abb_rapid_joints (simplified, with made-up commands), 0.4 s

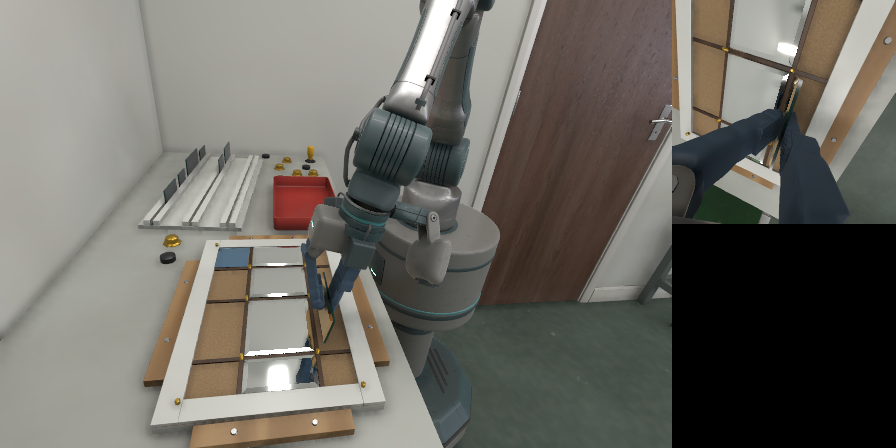R joints -56 22 110 -19 41 -21, 369 415 52, 26 1 -97, -97 -1 -26, 4. Torso joints 44. Base. Camera 440 808 405, -17 -86 -48, -99 15 8
MoveAbsJ [-56.4,21.7,109.9,-18.9,40.9,-20.9], v10, fine, tool0;
g_MoveTo 3.6;
Set_torso [44.2];
Set_base [0.0,0.0,0.0];

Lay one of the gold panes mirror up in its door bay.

MoveAbsJ [-56.4,21.9,110.0,-19.4,41.0,-20.5], v10, fine, tool0;
g_MoveTo 0.0;
Set_base [0.2,0.0,0.0];
